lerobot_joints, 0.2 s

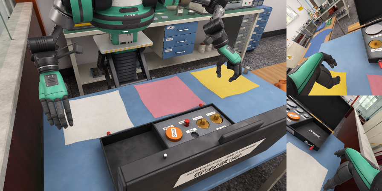R joints -6 35 20 131 38 -86 9, 409 -346 129, 0 1 -100, 100 0 0, 96, tips 15 -12 123, 21 106 124, 4 106 125, -13 107 122, -28 104 102. L joints 32 77 -41 130 35 -81 83, 434 319 116, 1 0 -100, -86 -52 -1, 35, tips 15 -22 124, 24 -72 125, 7 -72 125, -10 -41 66, -21 -39 59. Torso joints 281. Base. Camera 925 -301 546, -72 33 -61, 41 91 1
{"right_j1.pos": -6.1, "right_j2.pos": 34.7, "right_j3.pos": 20.2, "right_j4.pos": 130.6, "right_j5.pos": 38.4, "right_j6.pos": -85.8, "right_j7.pos": 9.2, "right_grip.pos": 100, "right_thumb_x.pos": 15.0, "right_thumb_y.pos": -12.0, "right_thumb_z.pos": 123.1, "right_index_x.pos": 21.1, "right_index_y.pos": 105.7, "right_index_z.pos": 124.2, "right_middle_x.pos": 4.0, "right_middle_y.pos": 106.3, "right_middle_z.pos": 125.3, "right_ring_x.pos": -12.5, "right_ring_y.pos": 106.7, "right_ring_z.pos": 121.6, "right_little_x.pos": -28.2, "right_little_y.pos": 104.4, "right_little_z.pos": 102.2, "left_j1.pos": 31.6, "left_j2.pos": 76.8, "left_j3.pos": -40.9, "left_j4.pos": 129.8, "left_j5.pos": 35.1, "left_j6.pos": -80.5, "left_j7.pos": 82.8, "left_grip.pos": 36, "left_thumb_x.pos": 14.8, "left_thumb_y.pos": -22.1, "left_thumb_z.pos": 124.0, "left_index_x.pos": 23.6, "left_index_y.pos": -71.9, "left_index_z.pos": 125.0, "left_middle_x.pos": 6.6, "left_middle_y.pos": -71.6, "left_middle_z.pos": 125.3, "left_ring_x.pos": -9.7, "left_ring_y.pos": -40.5, "left_ring_z.pos": 66.2, "left_little_x.pos": -21.4, "left_little_y.pos": -39.3, "left_little_z.pos": 59.2, "t1.pos": 280.9, "forward.pos": 0.0, "left.pos": 0.0, "turn_left.pos": 0.0}

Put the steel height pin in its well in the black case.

{"right_j1.pos": -6.1, "right_j2.pos": 34.8, "right_j3.pos": 20.2, "right_j4.pos": 130.6, "right_j5.pos": 38.4, "right_j6.pos": -85.8, "right_j7.pos": 9.3, "right_grip.pos": 100, "right_thumb_x.pos": 14.9, "right_thumb_y.pos": -12.0, "right_thumb_z.pos": 123.1, "right_index_x.pos": 21.1, "right_index_y.pos": 105.6, "right_index_z.pos": 124.3, "right_middle_x.pos": 3.9, "right_middle_y.pos": 106.3, "right_middle_z.pos": 125.3, "right_ring_x.pos": -12.6, "right_ring_y.pos": 106.7, "right_ring_z.pos": 121.6, "right_little_x.pos": -28.2, "right_little_y.pos": 104.3, "right_little_z.pos": 102.2, "left_j1.pos": 27.6, "left_j2.pos": 87.0, "left_j3.pos": -39.6, "left_j4.pos": 130.6, "left_j5.pos": 38.4, "left_j6.pos": -75.8, "left_j7.pos": 90.2, "left_grip.pos": 39, "left_thumb_x.pos": 14.6, "left_thumb_y.pos": -20.3, "left_thumb_z.pos": 124.0, "left_index_x.pos": 23.6, "left_index_y.pos": -72.0, "left_index_z.pos": 124.9, "left_middle_x.pos": 6.6, "left_middle_y.pos": -72.7, "left_middle_z.pos": 125.3, "left_ring_x.pos": -9.7, "left_ring_y.pos": -40.5, "left_ring_z.pos": 65.8, "left_little_x.pos": -21.0, "left_little_y.pos": -39.4, "left_little_z.pos": 59.0, "t1.pos": 280.9, "forward.pos": 0.0, "left.pos": 0.0, "turn_left.pos": 0.0}
